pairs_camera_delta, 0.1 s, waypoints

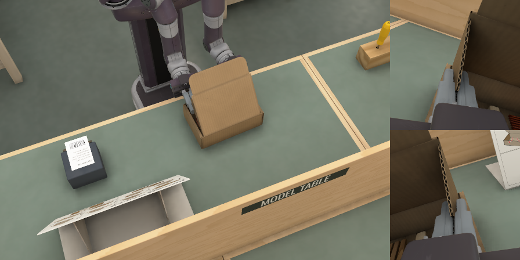R -3 -72 1543, 33 86 -40, -94 33 -6, 6. L 179 -145 1576, 50 78 -37, -86 40 -31, 6. Base. Camera 1380, -4 -53 -85

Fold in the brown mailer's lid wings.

R: position x=+0 y=-1 z=+0 rotation rx=+0.5 ry=+0.1 rz=+0.3 grip=-6 | L: position x=+0 y=+0 z=+0 rotation rx=+0.8 ry=-0.2 rz=-0.1 grip=+40
